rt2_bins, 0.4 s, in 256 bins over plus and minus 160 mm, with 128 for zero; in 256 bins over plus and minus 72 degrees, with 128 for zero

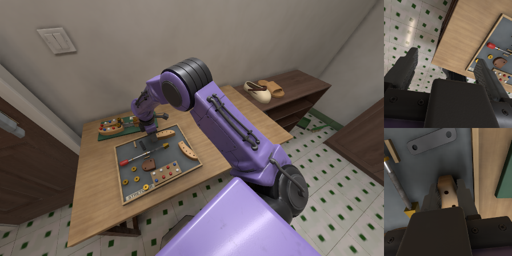R 577 -155 35, 0 0 -100, 98 -20 0, 30. L 600 240 316, 0 0 -100, 0 -100 0, 94. Base. Head -39 49. Camera 111 -49 598, 51 -42 -75, -63 -78 0

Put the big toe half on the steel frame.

0 127 127 144 128 128 128 252 128 128 128 128 128 128 0 128 128 128 128 128
